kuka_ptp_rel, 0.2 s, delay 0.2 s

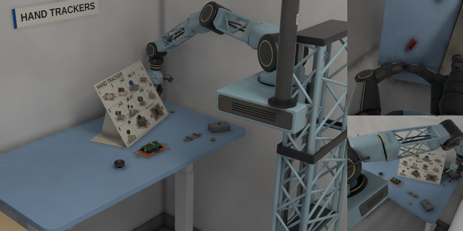R joints 29 83 28 46 -28 56 -111, 919 -265 864, 4 9 -100, -21 97 8, 6, tips 0 -17 158, 30 118 163, 0 12 160, -30 118 162. Torso joints 693. Base. Camera -758 1565 1791, 60 -71 -38, -77 -64 0

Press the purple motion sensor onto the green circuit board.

PTP_REL {A1 0.13, A2 -0.76, A3 0.01, A4 0.78, A5 0.07, A6 0.03, A7 0.20}
GRIP(0.0)
SET_index({index_x 0.0, index_y -4.8, index_z 2.4})
SET_ring({ring_x 0.0, ring_y -4.8, ring_z 2.5})
